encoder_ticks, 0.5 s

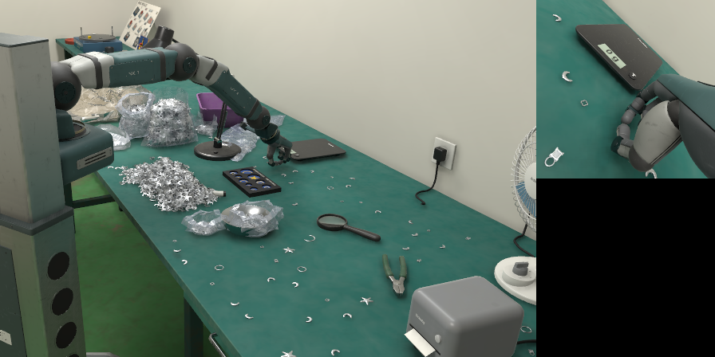R joints 19 80 50 10 8, 786 -228 6, 8 7 -99, 90 -43 4, 0, tips 18 36 105, 19 55 107, 6 44 63. Torso joints 654. Base. Camera -850 -986 715, 83 40 -39, 45 -89 5
2263,2960,2620,2160,2143,0,18,36,105,19,55,107,6,44,63,654,0,0,2048

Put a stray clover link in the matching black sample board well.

2271,2907,2692,2142,2103,1,18,38,104,19,52,106,6,44,63,654,0,0,2048
